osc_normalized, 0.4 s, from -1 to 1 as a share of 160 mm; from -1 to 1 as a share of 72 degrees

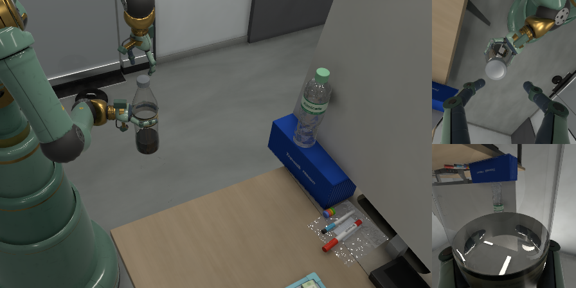R 345 -167 148, 91 -42 1, 42 91 0, 33, tips 0 -26 95, 0 18 95. L 323 -144 286, 0 0 -100, -41 91 0, 44, tips 0 28 96, 0 -27 97. Camera -15 -1054 1065, 36 58 -73, 89 -46 7

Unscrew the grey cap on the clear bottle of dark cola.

[0.019, 0.071, -0.001, 0.000, 0.001, 0.017, 0.55, 0.000, 0.000, 0.000, 0.000, 0.000, 0.000, 0.000, 0.000, 0.000, 0.000, 0.000, 0.000, -0.06, 0.000, 0.000, 0.000, 0.000, 0.000, 0.000]
